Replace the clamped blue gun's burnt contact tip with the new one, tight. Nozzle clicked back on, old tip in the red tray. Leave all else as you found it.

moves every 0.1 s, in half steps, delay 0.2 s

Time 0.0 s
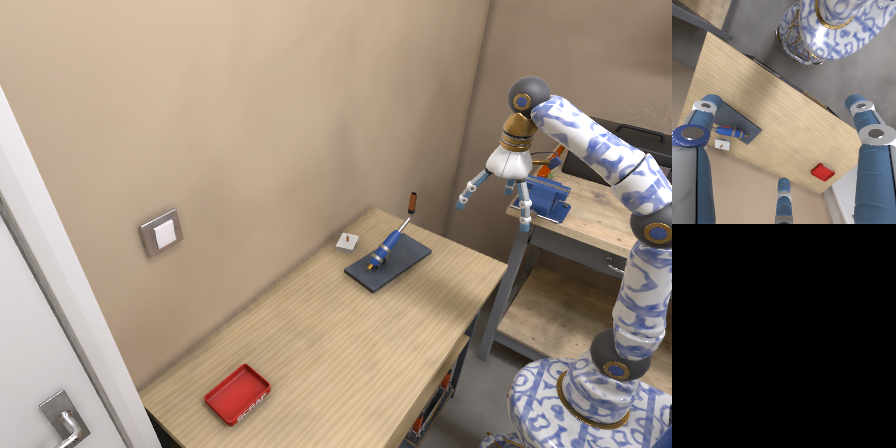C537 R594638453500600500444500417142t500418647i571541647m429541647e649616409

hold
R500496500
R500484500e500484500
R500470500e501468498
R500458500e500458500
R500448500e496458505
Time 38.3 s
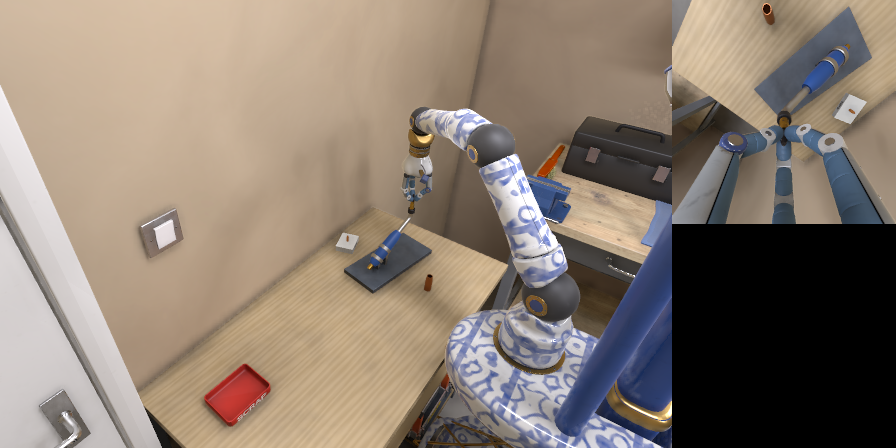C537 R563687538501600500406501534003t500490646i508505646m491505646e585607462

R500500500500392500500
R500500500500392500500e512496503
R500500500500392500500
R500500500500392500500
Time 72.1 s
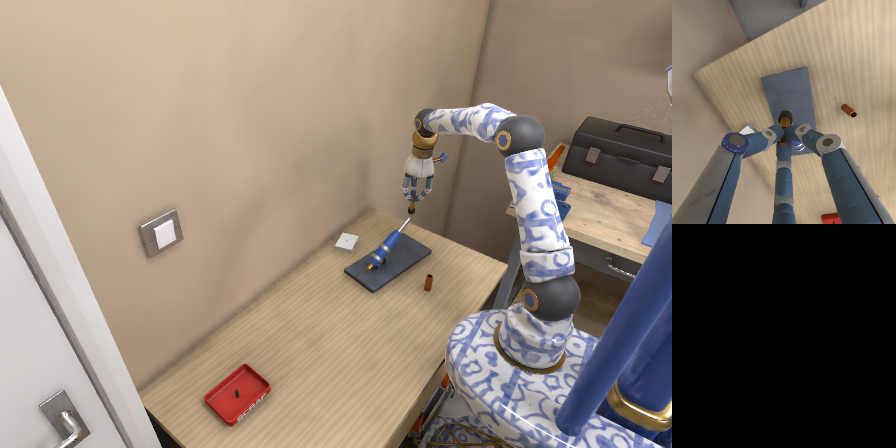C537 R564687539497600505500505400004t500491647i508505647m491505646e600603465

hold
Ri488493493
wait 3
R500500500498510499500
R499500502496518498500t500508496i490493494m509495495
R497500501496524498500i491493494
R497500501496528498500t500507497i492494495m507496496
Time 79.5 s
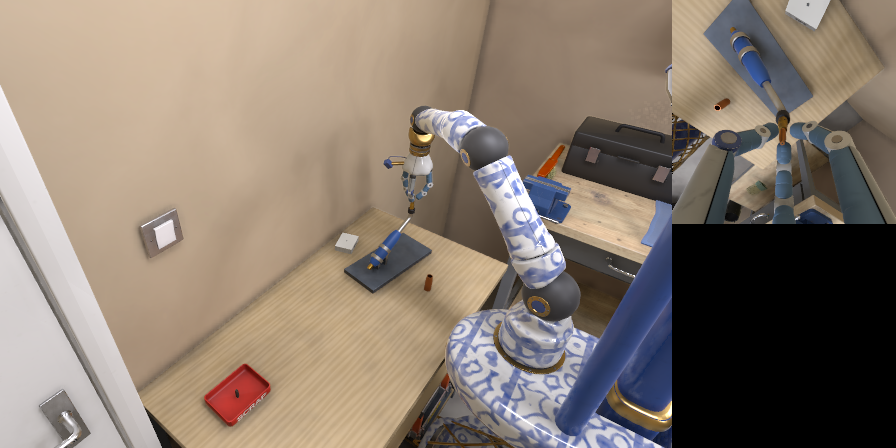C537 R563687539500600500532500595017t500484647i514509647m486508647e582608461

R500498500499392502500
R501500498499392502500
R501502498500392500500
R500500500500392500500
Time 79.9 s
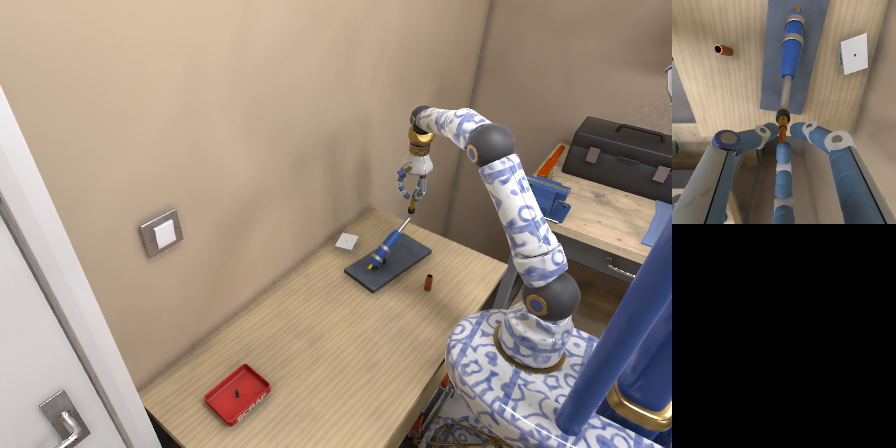C537 R563687539500600500454500589017t500484647i514509647m486508647e585607463

R500500500500392500500
R500500500500392500500
R500500500498392499500
R500500500498392499500
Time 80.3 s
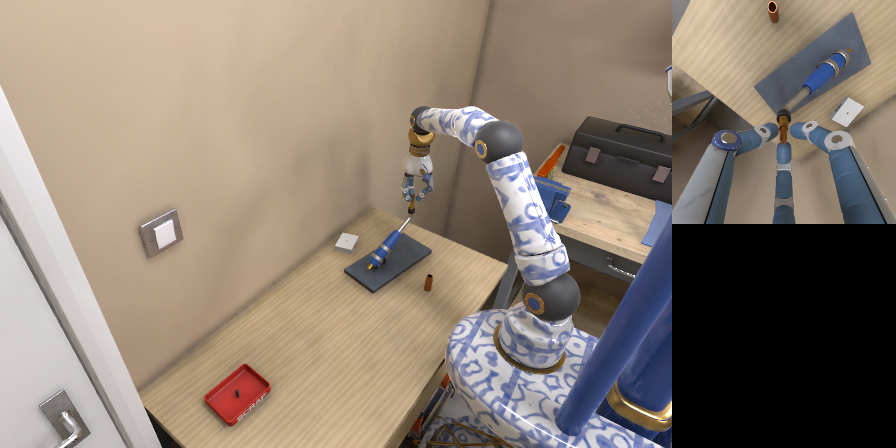C537 R563687539500600500404500528017t500484647i514509647m486508647e590606464

R500502500499394502500
R500500500499394502500
R500500500500392500500
R500500500500392500500
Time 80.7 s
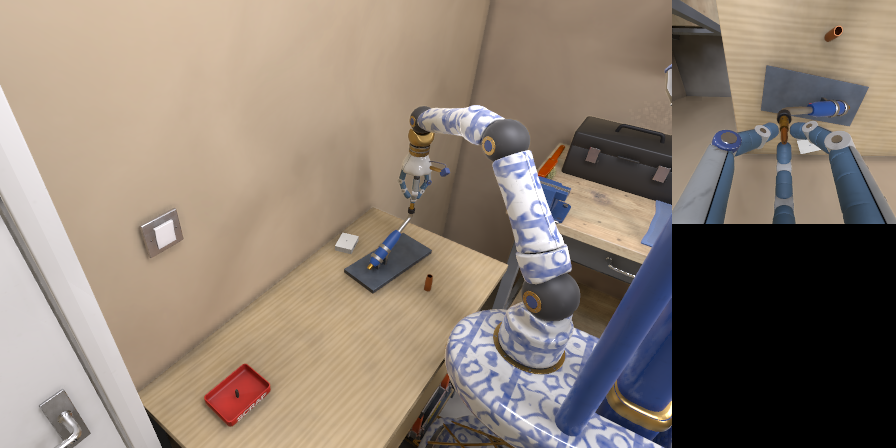C537 R563687539500600500413500450017t500484647i514509647m486508647e594606466

R501500498500392500500
R503500499500392500500
R500500500499398502500e511500505
R500500500499436502500
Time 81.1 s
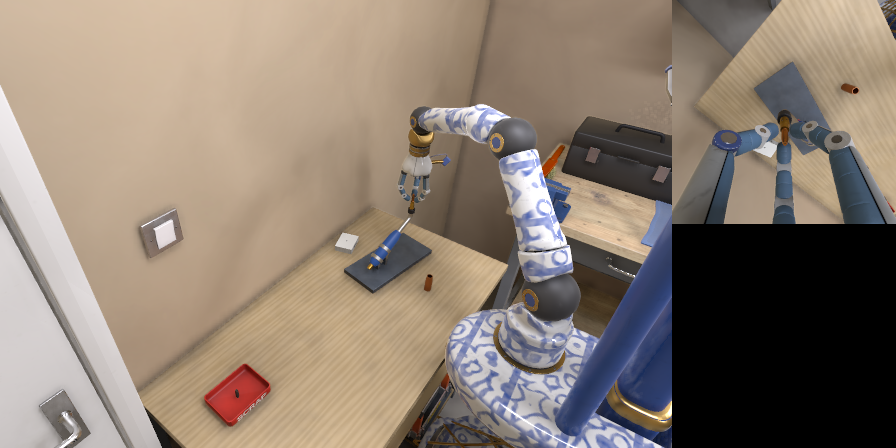C537 R563687539501600500476501403017t500484647i514509647m486508647e598606468

hold
hold
hold
Rt500505500i495497500m505497500
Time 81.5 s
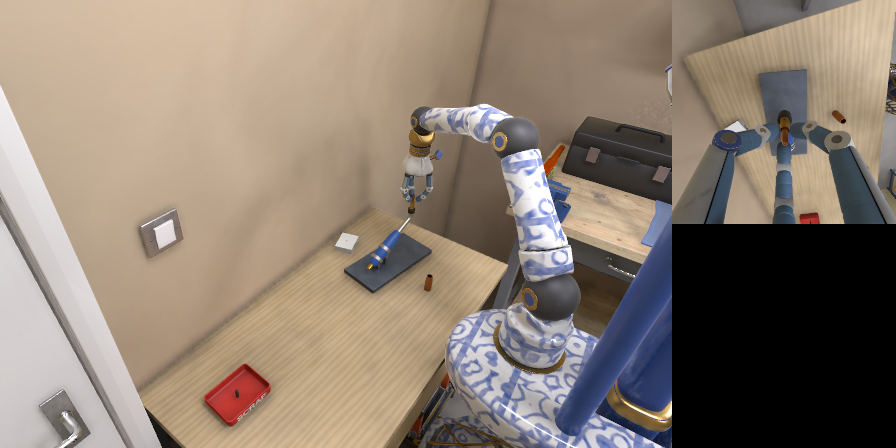C537 R563687539500600500514500401017t500484647i514509647m486508647e600606469

R499500497
Rt500505500i495497500m505497500
R500500500500504500500t500505500i495496499m506497499
R500500500500516500500t500501500i499499499m506497499
R500500500500532500500t500502499i496497498m504498498
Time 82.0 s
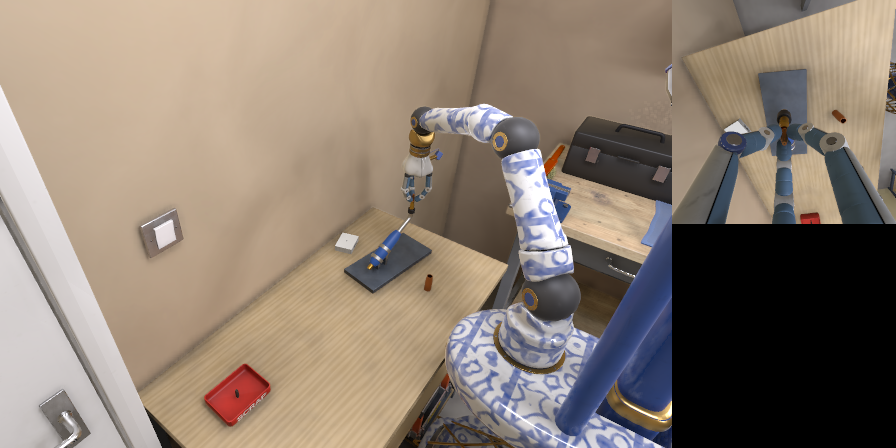C537 R563687539500600500514500401007t500489647i510506647m490506647e600606468

R500500500500558500500t500507496i490494494m508495494
R500500500501580498500t500509495i487494493m510494493
R500500500501594498500t500509495i487494493m510493493
R500498500500600500500t500510495i487493492m511492493
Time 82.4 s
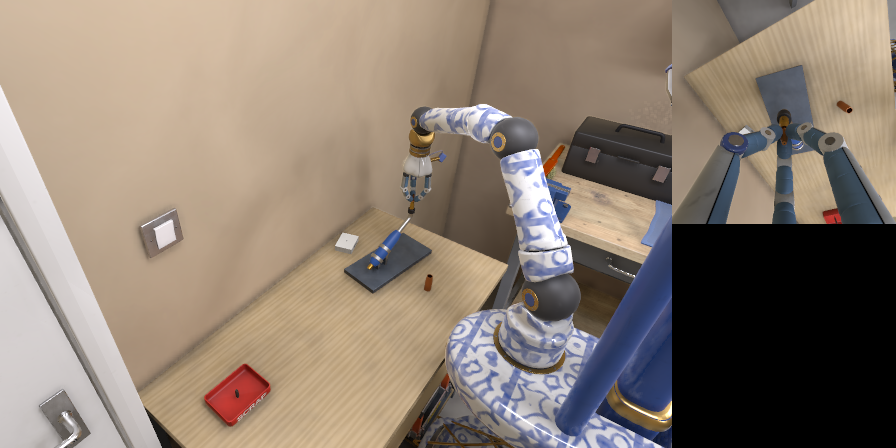C537 R563687539500600500489500401005t500490647i510505647m492505647e598605468

R500498500500606500500i486492491m512492492
R500498500500606500500t500511494i485492491m513491491
R500498500500606500500
R500498500500606500500
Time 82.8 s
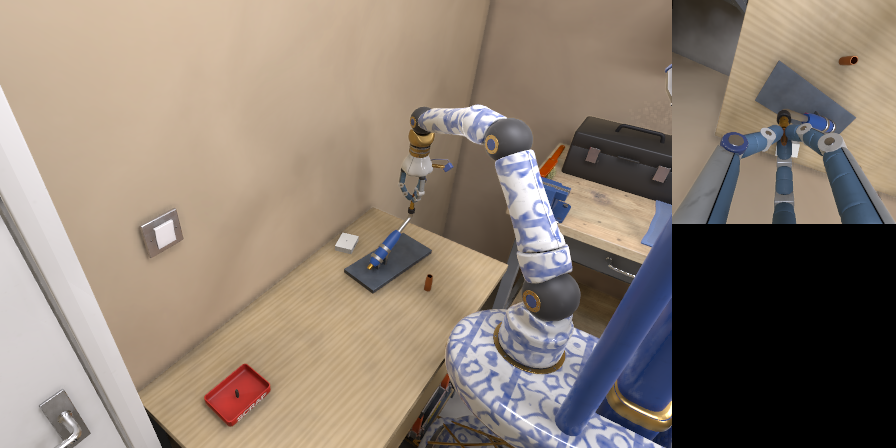C537 R563687539500600500425500434004t500490647i509505647m492505647e595606466

R500498500501606498500
R500498500501606498500
R500498500500606500500
R500496500500606500500
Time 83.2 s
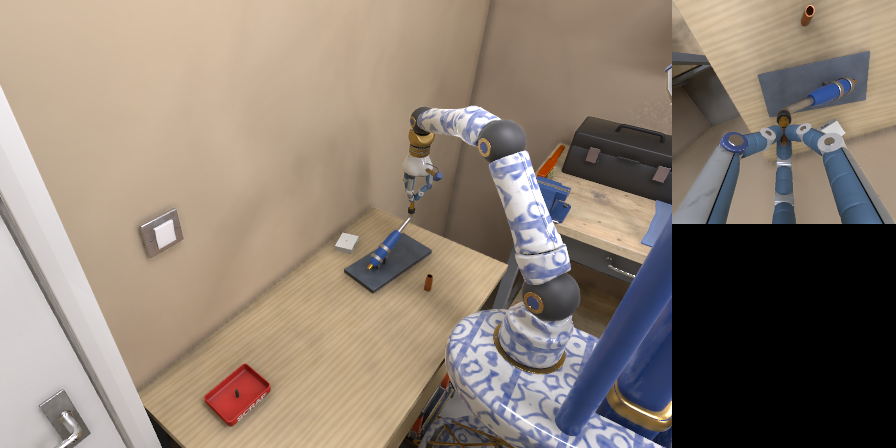C537 R563687539500600500400500507003t500490646i509505647m492505646e591606465

R500496500500606500500
R498498499500606500500
R498496499500606500500
R498496499501606498500
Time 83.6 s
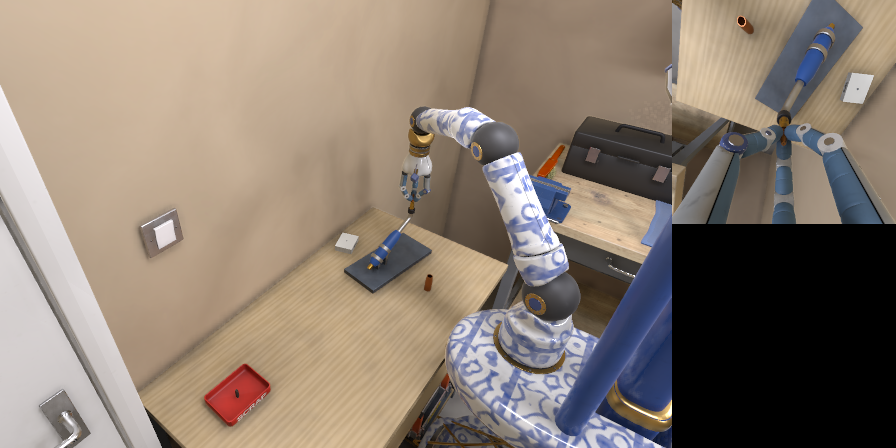C537 R563687539500600499435501576003t500490647i508505647m492504646e587607464

R498498499501606498500
R498496499502606501500
R500496500502606501500
R500496500500606500500e474510491
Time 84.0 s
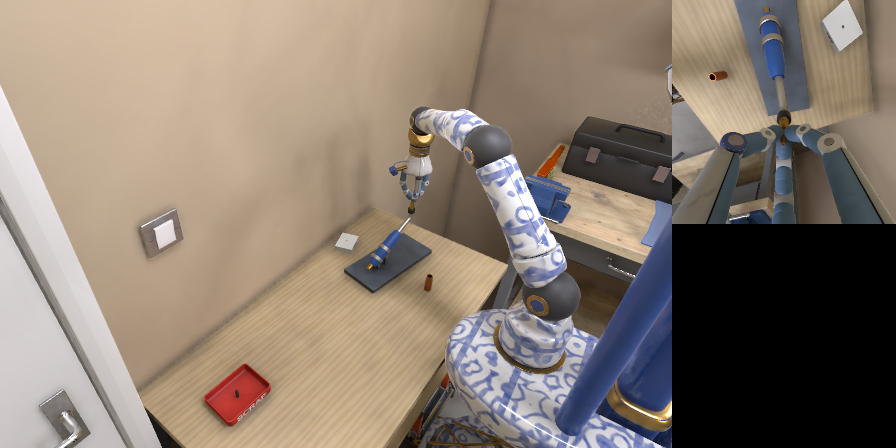C537 R563687539500600499508501600003t500490647i508505647m492504647e583608462

R498496499501606498500
R498496499501606498500
R500498500502606501500
R500496500502606501500
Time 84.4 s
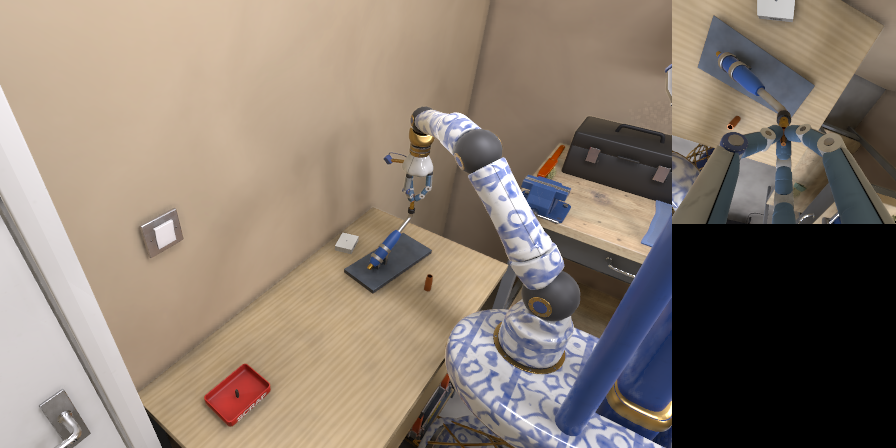C537 R563687539500600500577500564003t500490646i508505647m492505647e578610460

R500496500500606500500
R499496502500606500500
R500496500501606498500
R500496500501598498500
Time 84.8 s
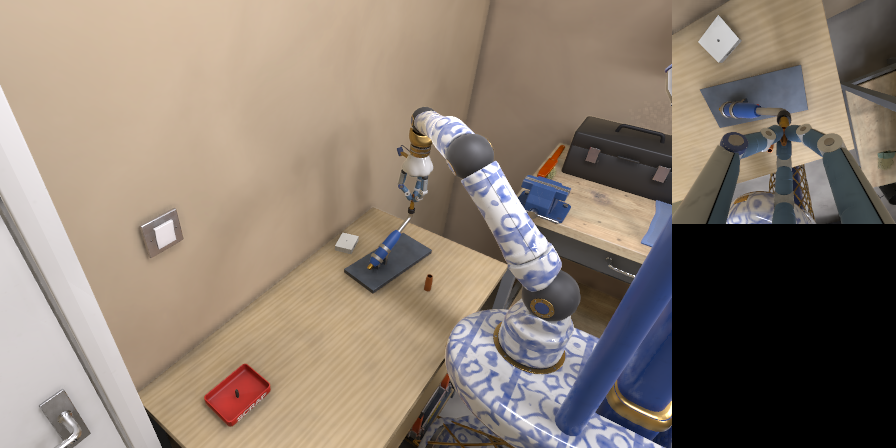C537 R563688539499600500600501490003t500490646i508505647m492505647e574612459

R500496500500562500500
hold
R500496500500504500500
hold
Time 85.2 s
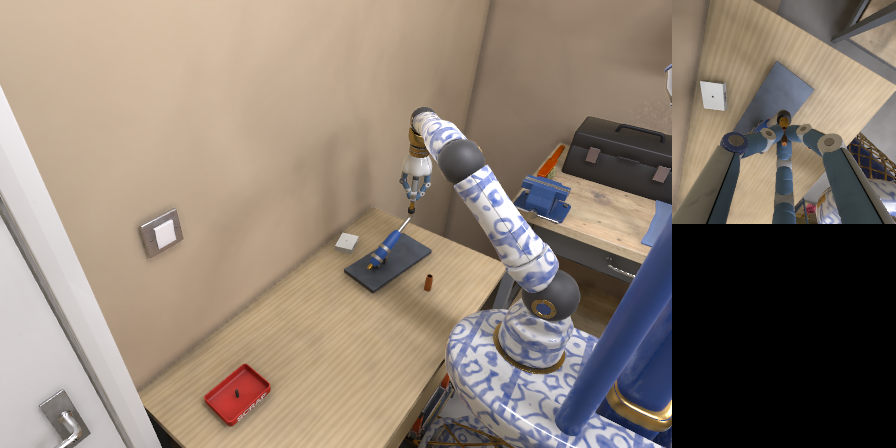C537 R563688539500600500573500432003t500491646i508505647m492505647e570614458

hold
R500496500500498500500t500508496i490493494m510492494
R500496500500494500500t500503499i496498498m503497498
R500496500500482500500t500499500i500501500m499500500
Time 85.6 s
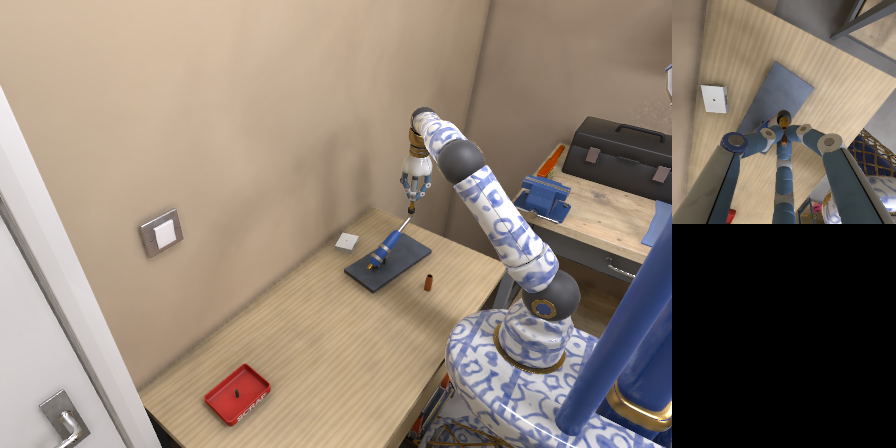C537 R563688539500600500572500430004t500490646i508505647m492505647e570614458

R500498500500466500500t500499500i501501500m499501500
R500498500500442500500t500498499i501500499m499501499
R502498501500422500500t500498499i502500499m498501499
R502500501500408500500t500496500i505502499m496502499
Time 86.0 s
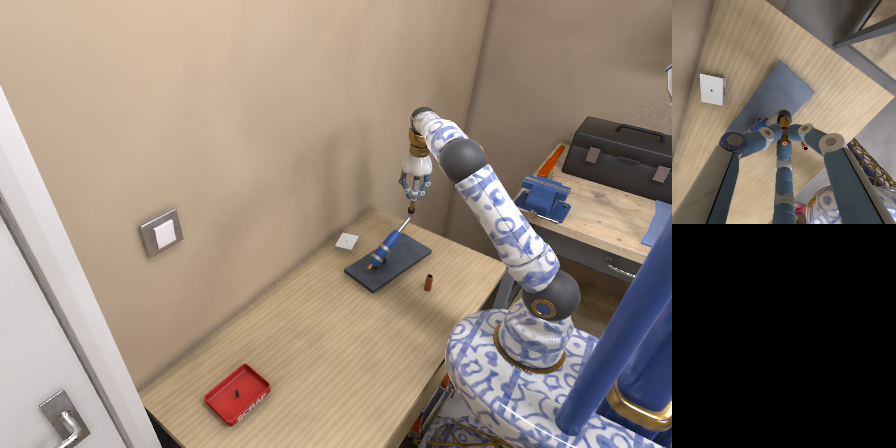C537 R563687539500600500584500445008t500489647i510507648m490506647e570614458

R500500500500398500500i504502500m497502500
R500500500500394500500e517492505
R500500500498394499500t500499500i501500500
R498500499497394501500t500499500
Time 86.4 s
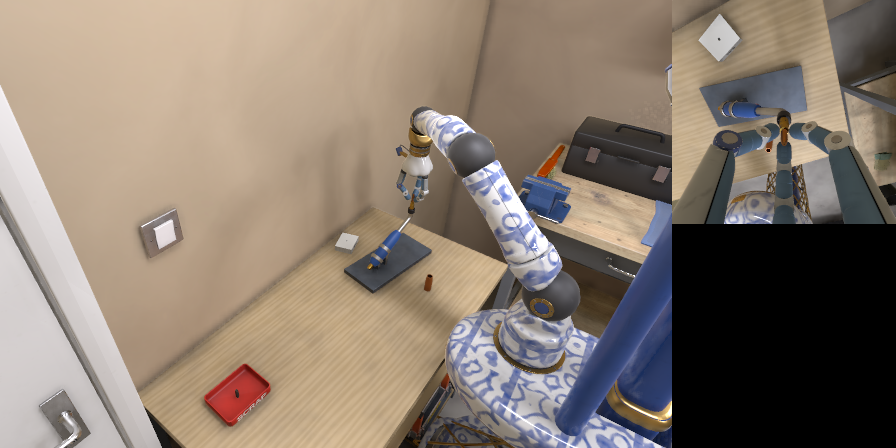C537 R563687539500600500599500512015t500485646i514508647m487508646e575611459

R500498500499394502500
R503498499499394502500
R501500498500394500500
R500500500500394500500
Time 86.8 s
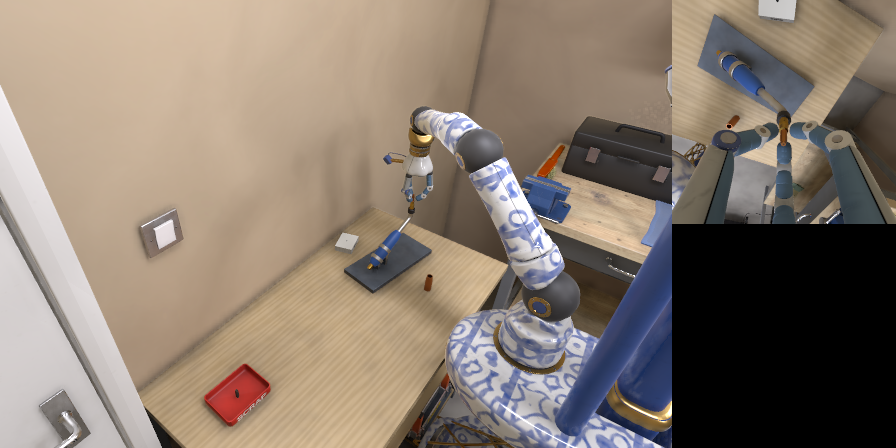C537 R563687539500600500561500579016t500484646i514508647m487508646e579609461

R500500500500394500500
R500498500500394500500
R500500500498394499500
R500500500497394501500
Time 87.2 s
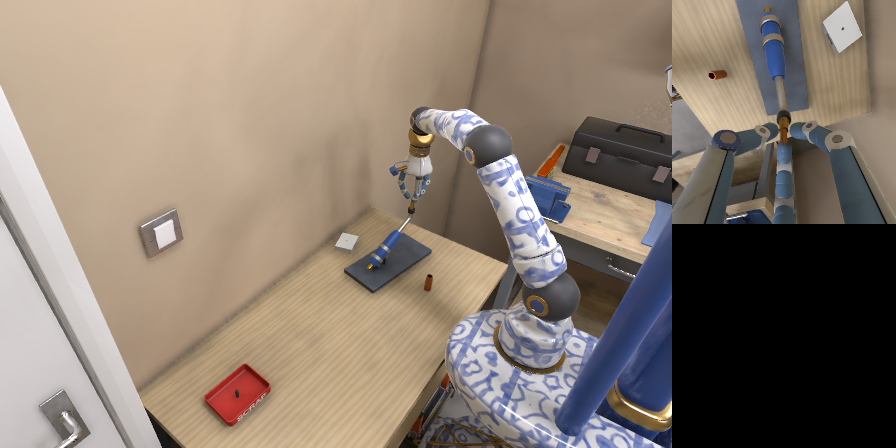C537 R563687539500600500486500599016t500484646i514508647m487508646e584607462

R500500500499394502500
R500500500500394500500
R500500500500394500500
R499500502500394500500e510498507
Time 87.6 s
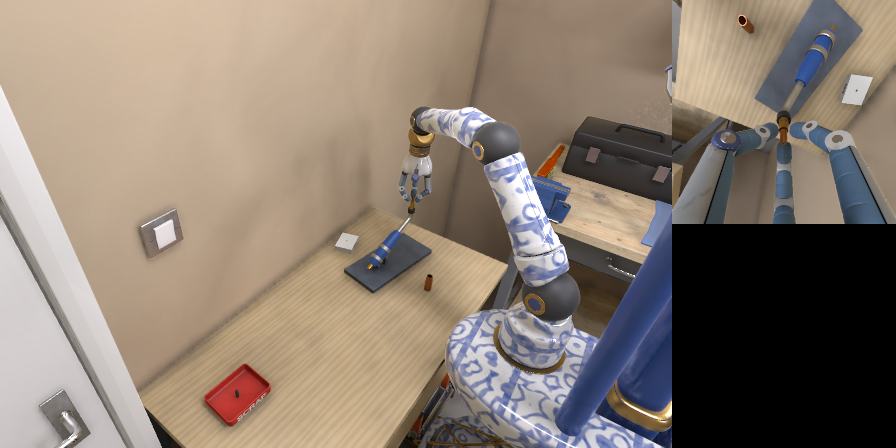C537 R563687539500600500420500560016t500484646i514508647m487508646e588606464

R500500500499394502500
R500500500500394500500
R500500500500394500500
R500500500500394500500
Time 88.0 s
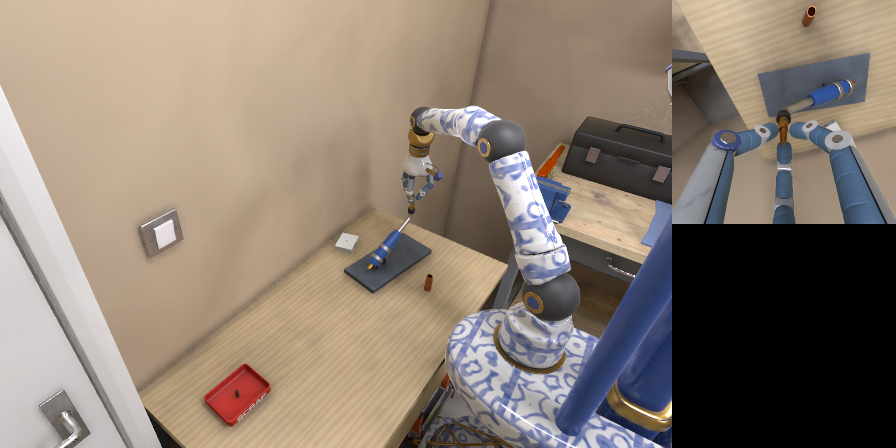C537 R563687539500600500401500485016t500484646i514508647m487508646e591606465

R500500500500394500500
R500500500500394500500
R500500500500394500500
R500500500499394502500
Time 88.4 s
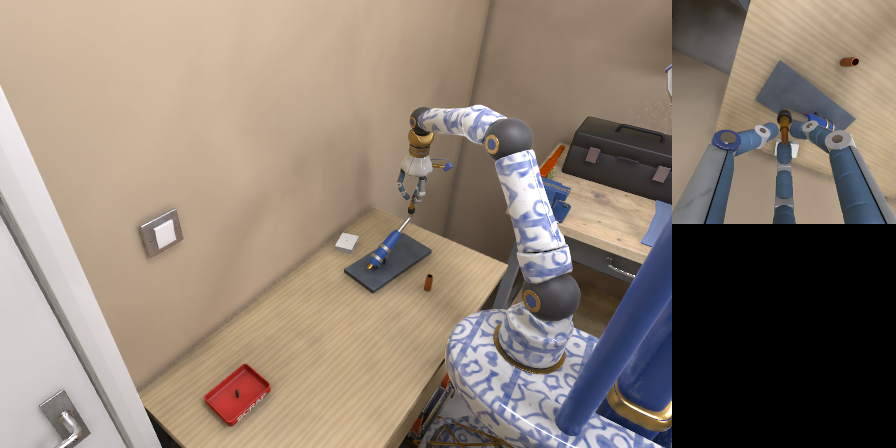C537 R563687539500600501441501419016t500484646i514508647m487508646e596606467

R500498500499402502500
R500498500500438500500
R501500498500476500500
hold
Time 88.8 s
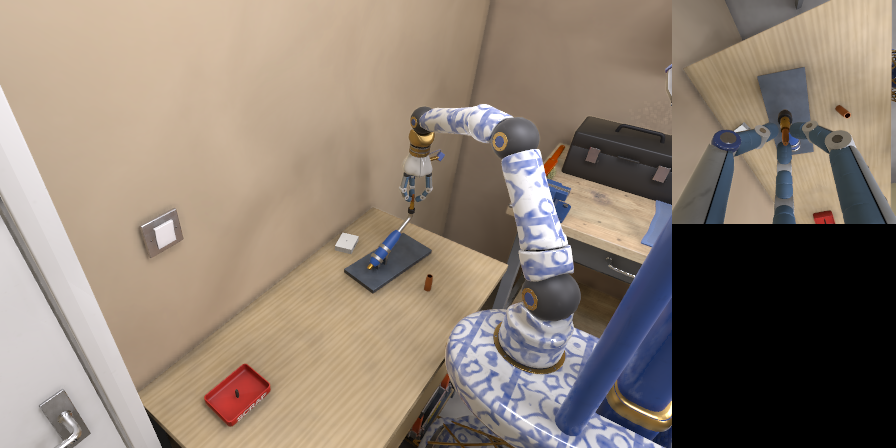C537 R563687539500600500510500401016t500484646i514508647m487508646e600606469

R500500500
Rt500503500i498499500m502498500
Rt500505500i496498500m504497500
R501498498500502500500t500505500
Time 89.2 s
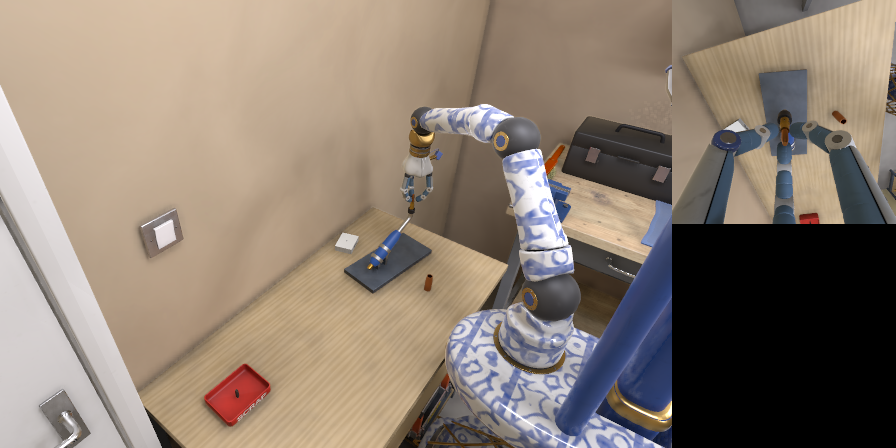C537 R563687539500600500515500401016t500484646i514508647m487508647e600606469

Rt500505500i495497500m505497500
R501500498500504500500t500505500i495497500m505498500
R500500500500516500500t500500499i499500500m505497500
R500500500500532500500t500504498i495497497m505497497
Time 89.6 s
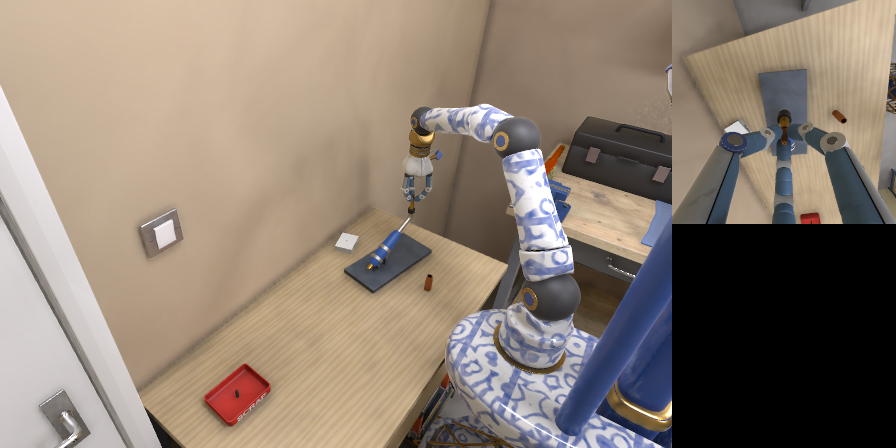C537 R563687539500600500514500401006t500489647i510506647m491505647e600606469

R500502500501556498500t500508495i489494493m510494493
R502502501501580498500t500510495i487493492m511493492
R502500501500594500500t500511495i487493492m512493492
R502498501500602500500t500511495i486493492m513493492
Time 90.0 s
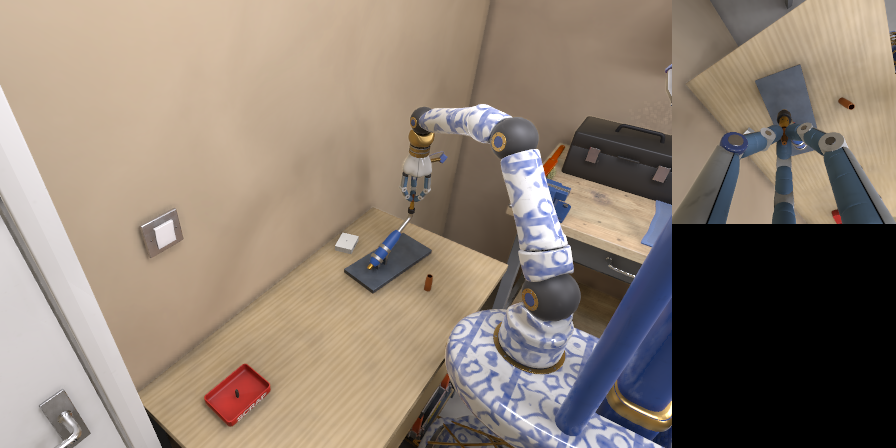C537 R563687539500600501482501402004t500490646i509505647m492504647e599606468

R501500498500606500500
R501500498500606500500m513492491
R501498498500606500500
R501498498498606499500
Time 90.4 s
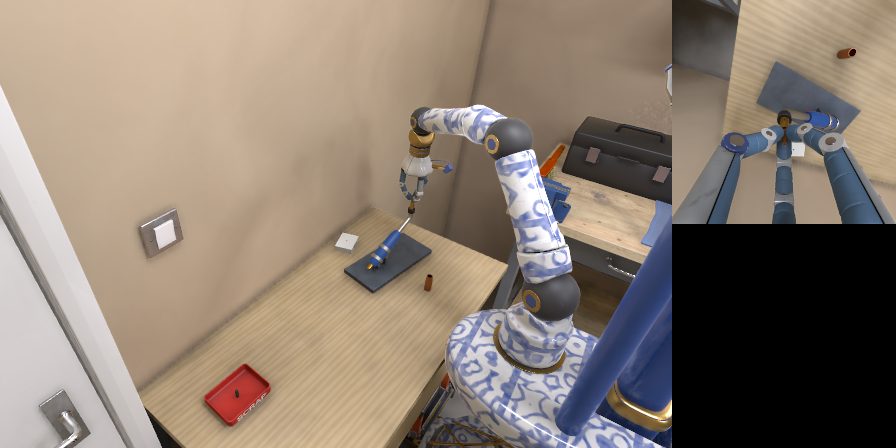C537 R563687539500600501419500442003t500491647i509505646m492504647e595605467

R501498498498606499500
R499498497501606498500
R499498497501606498500e474502489
R499498497500606500500
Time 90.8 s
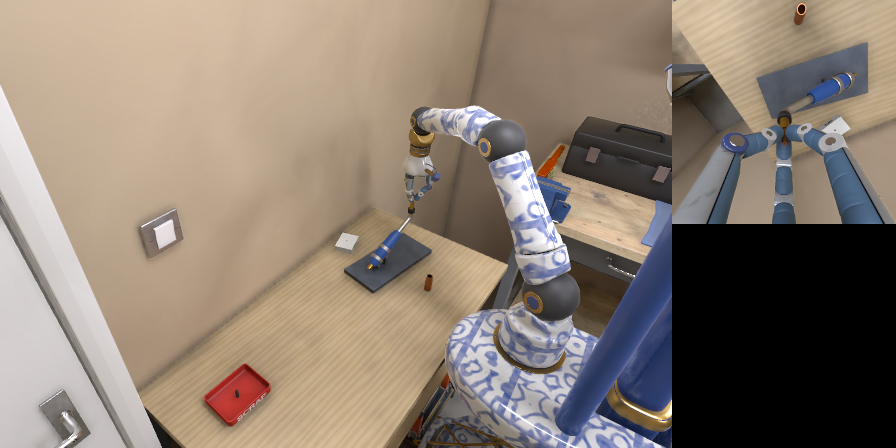C537 R564687539500600500401500517003t500491646i509505647m492505646e592606465

R499498497500606500500
R501498498500606500500
R498498499500606500500
R500498500501606498500
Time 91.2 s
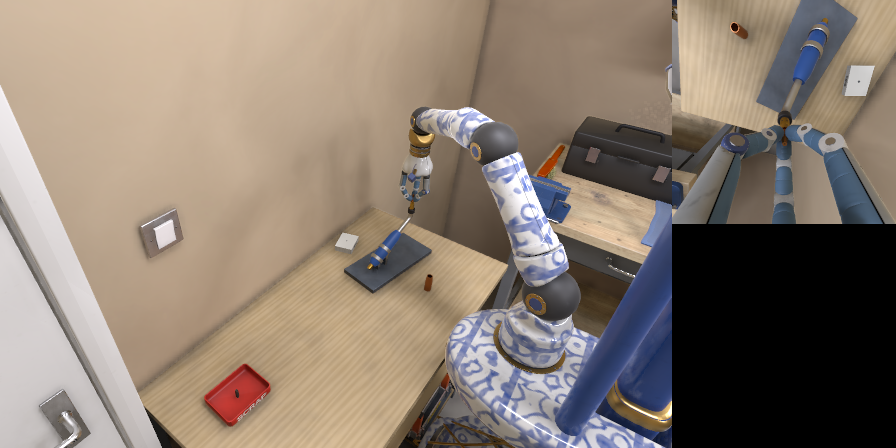C537 R564687539500600499442501582003t500491646i509506647m492505647e587606463

R500498500501606498500
R500498500502606501500
R500498500502606501500
R500498500501606498500
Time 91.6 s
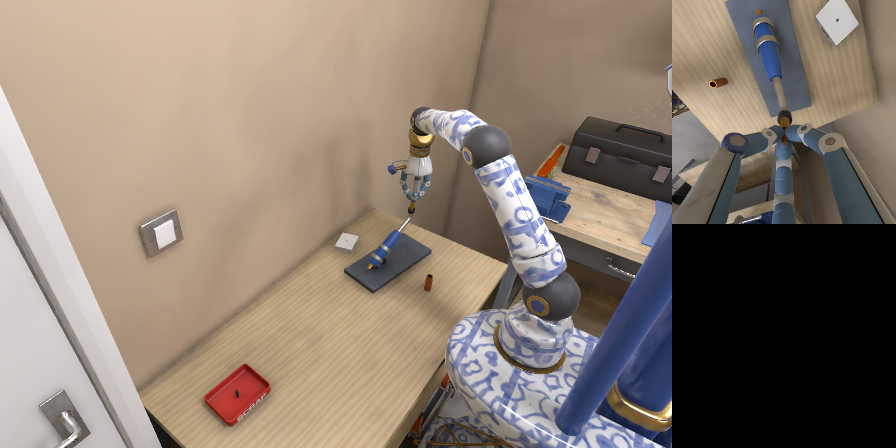C537 R563688538500600499518501598003t500491646i509505647m492505646e583608462

R500498500501606498500
R500498500500606500500
R500498500502606501500e474512491
R502498501501606498500
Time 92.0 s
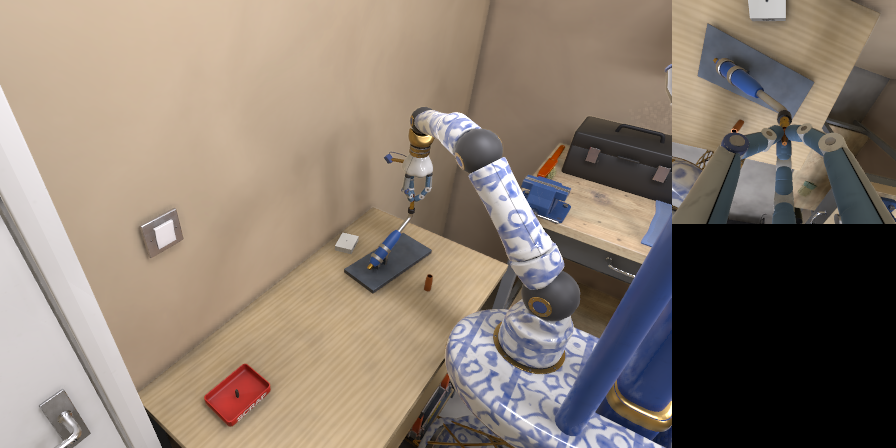C537 R563688538500600500583500556003t500491647i509505647m492505646e579609461

R502498501501606498500
R502498501500606500500
R503498499500606500500
R502498501501598498500
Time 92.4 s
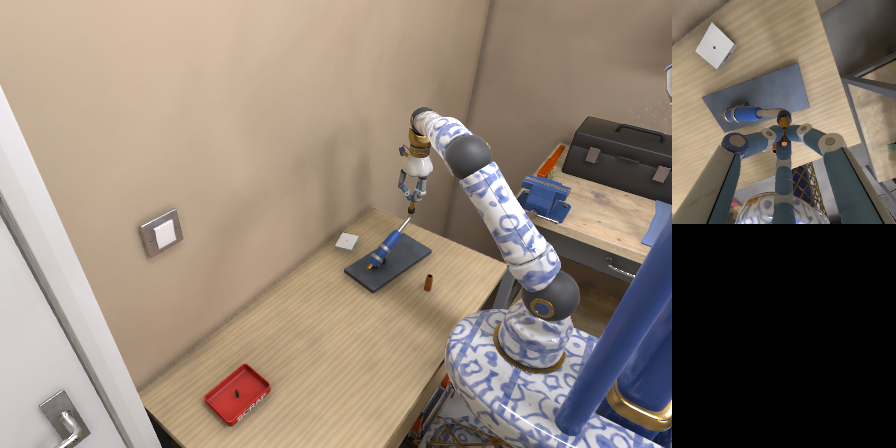C537 R563688538500600500598500481003t500491647i509505647m492504646e573612459

R503498499501562498500
hold
hold
hold
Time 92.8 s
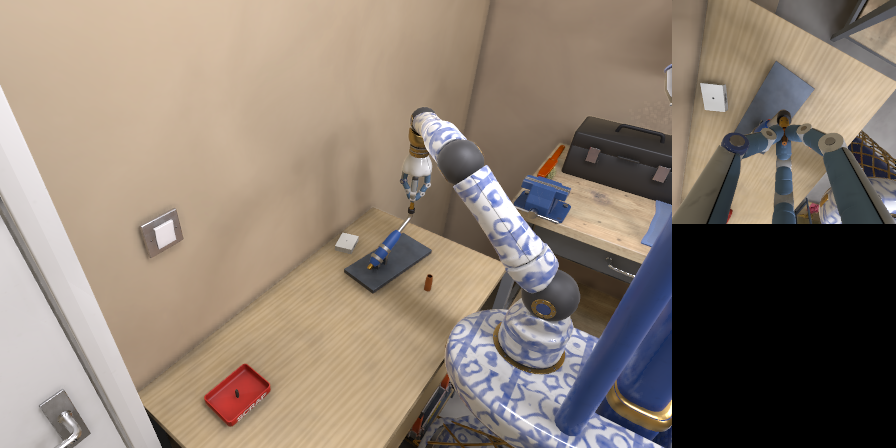C537 R563688538500600500572500431003t500491647i509505647m492504646e570614458

Rt500505497i494496496m507496496
R503498499500496500500t500499500i499500500m501500500
R503498499500484500500i501501500m499501500
R502498501500466500500t500499500i501501500m499501500
R500498500500442500500t500499499i502501499m499501499
R500498500500420500500t500498499i503501499m498501499
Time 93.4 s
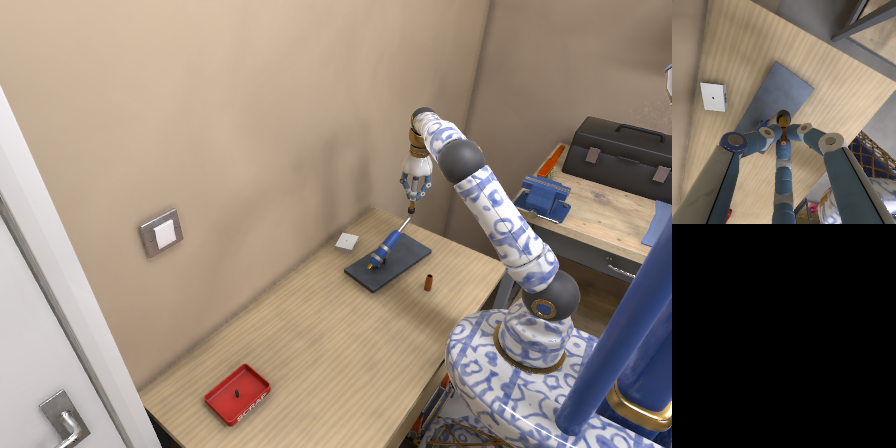C537 R563687538500600500575500434007t500488647i510505647m490505647e570614458

R500500500500404500500t500496500i504502500m496503500
R500500500500398500500
R500500500500396500500t500498500
R500500500498394499500e517492505
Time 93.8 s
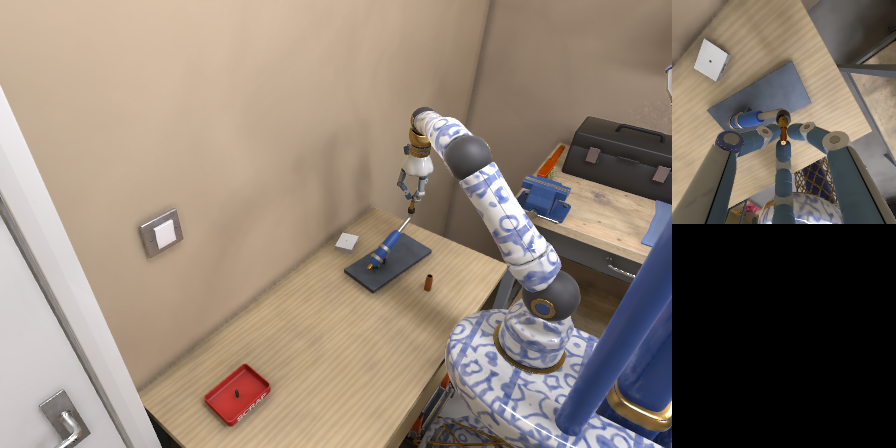C537 R563687538500600500599500484012t500486647i512507646m488506646e574612459

R500500500497394501500
R500500500499394502500
R501498498499394502500
R501498498500394500500
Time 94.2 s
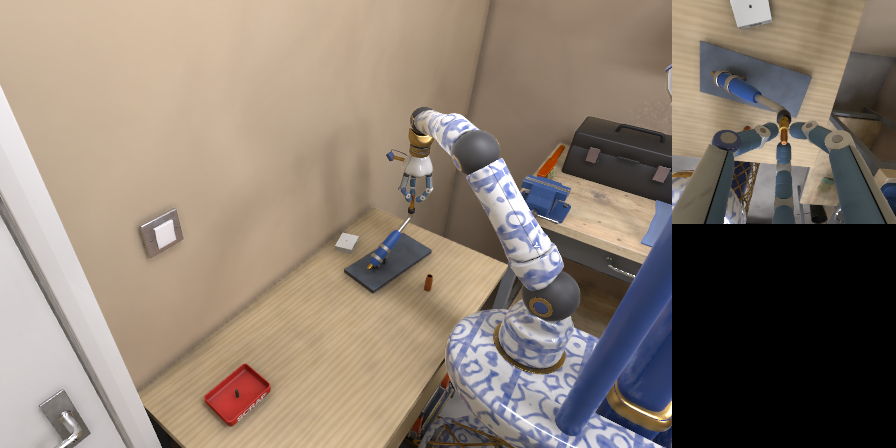C537 R563687539500600500581500558017t500484647i514508647m486508647e578610460

R500500500500394500500
R500500500500394500500
R500500500500394500500
R500500500498394499500
